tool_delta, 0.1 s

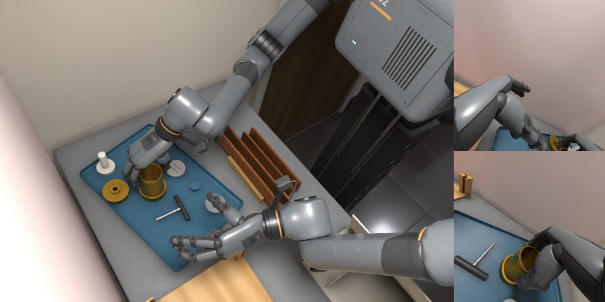R -103 750 427, 0 100 1, -87 1 -49, 53, tips 17 11 124, 27 81 125, 6 79 124, -13 42 57. L 14 635 265, -79 37 48, 52 -1 86, 96, tips 17 13 122, 29 -106 123, 6 -107 125, -13 -40 67. Base. Camera 832, 10 82 56, 99 -12 0

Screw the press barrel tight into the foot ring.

R501500500501499462511t500493500i501506500m500507500r500499504 L500500500500500500500t500500500r500500500 B500500500
